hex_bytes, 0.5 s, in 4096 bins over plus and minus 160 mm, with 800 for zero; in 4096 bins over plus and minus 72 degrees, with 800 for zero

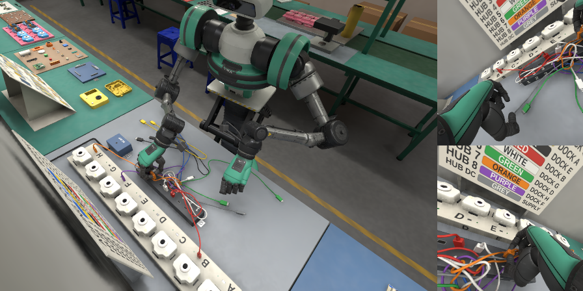R -202 743 499, 0 99 -16, -83 -9 -55, 0, tips 15 35 106, 19 53 111, 6 45 62, -10 43 56, -22 42 50. L 79 697 436, 1 100 -1, 51 0 86, 14, tips 17 -26 107, 17 -67 108, 6 -43 75, -10 -40 67, -21 -39 59. Base. Camera 796, 4 74 67, 100 -6 0

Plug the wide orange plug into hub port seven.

7F97F986180A81079BFE6800800800800800800800800800800800800800800800800800800800800800DA9800800800800800800800800800800800800800800800800800800
